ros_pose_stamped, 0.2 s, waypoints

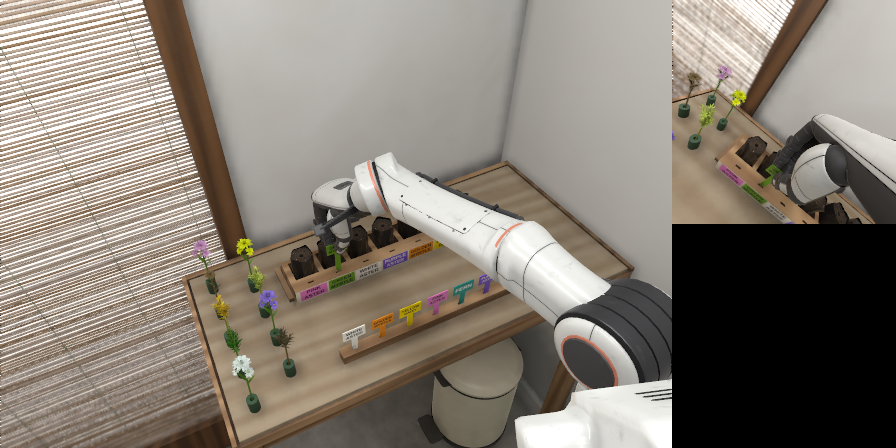R 671 159 135, 7 0 -100, 98 19 7, 0, tips 22 56 176, 33 76 177, 10 73 178, -14 61 79, -31 60 72. Base. Camera -80 356 918, 70 -19 -68, -33 -94 -8
pose: {position: {x: 0.6711, y: 0.1588, z: 0.1351}, orientation: {x: 0.637, y: 0.770, z: 0.023, w: 0.024}}
gripper: {position: 0.0000}
thumb: {thumb_x: 0.0218, thumb_y: 0.0559, thumb_z: 0.1761}
index: {index_x: 0.0335, index_y: 0.0761, index_z: 0.1775}
middle: {middle_x: 0.0095, middle_y: 0.0735, middle_z: 0.1778}
ring: {ring_x: -0.0140, ring_y: 0.0613, ring_z: 0.0794}
little: {little_x: -0.0312, little_y: 0.0595, little_z: 0.0719}
base: {forward: 0.0000, left: 0.0000, turn_left: 0.000}

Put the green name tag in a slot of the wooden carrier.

pose: {position: {x: 0.6708, y: 0.1588, z: 0.1256}, orientation: {x: 0.637, y: 0.770, z: 0.023, w: 0.024}}
gripper: {position: 0.0002}
thumb: {thumb_x: 0.0227, thumb_y: 0.0655, thumb_z: 0.1730}
index: {index_x: 0.0325, index_y: 0.0718, index_z: 0.1759}
middle: {middle_x: 0.0088, middle_y: 0.0676, middle_z: 0.1748}
ring: {ring_x: -0.0142, ring_y: 0.0609, ring_z: 0.0796}
little: {little_x: -0.0301, little_y: 0.0586, little_z: 0.0723}
base: {forward: -0.0002, left: 0.0004, turn_left: 0.000}
